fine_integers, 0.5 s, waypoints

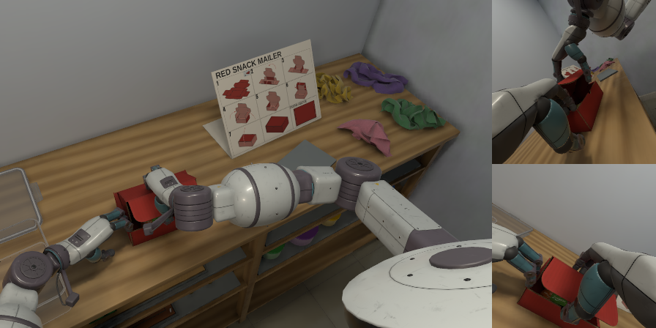R 734 87 141, 27 -1 -96, 96 -6 27, 87, tips 21 5 153, 30 112 155, 6 111 154. L 721 216 71, 23 -48 -85, -37 76 -53, 58, tips 22 -19 153, 30 -97 154, 6 -97 154. Base. Camera 115 306 1034, 52 -41 -75, -53 -84 10
73388,8670,14117,21316,20056,2834,8671,2077,453,15314,2993,11204,15514,596,11123,15435,72145,21603,7052,-6545,28305,-8168,5763,2178,-1872,15288,2967,-9680,15424,563,-9669,15438,0,0,0

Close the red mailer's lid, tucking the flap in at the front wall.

76225,8494,12098,21346,19985,2762,7521,2085,455,15315,2989,11176,15418,583,11099,15521,72184,21792,5924,-6593,28472,-7742,4239,2164,-1880,15287,2960,-8070,15323,561,-9654,15433,-2,-5,-2
